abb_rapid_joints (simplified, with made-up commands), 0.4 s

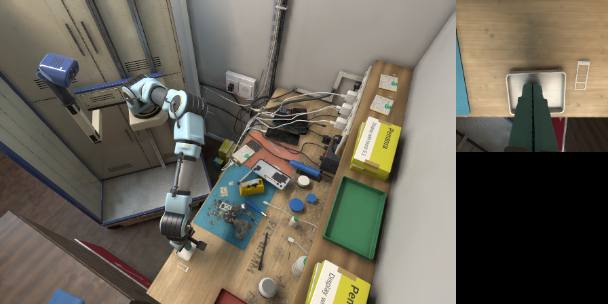R joints 57 64 -52 78 -127 -62 -68, 215 -772 18, 0 -1 -100, -76 -65 1, 0. Torso joints 590. Camera 317 -1052 970, 14 56 -82, 96 -28 -3
MoveAbsJ [57.3,64.2,-51.8,78.2,-126.9,-62.2,-67.6], v10, fine, tool0;
g_MoveTo 0.2;
Set_torso [589.8];

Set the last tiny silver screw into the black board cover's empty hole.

MoveAbsJ [56.8,61.7,-52.0,79.4,-127.2,-63.0,-68.6], v60, fine, tool0;
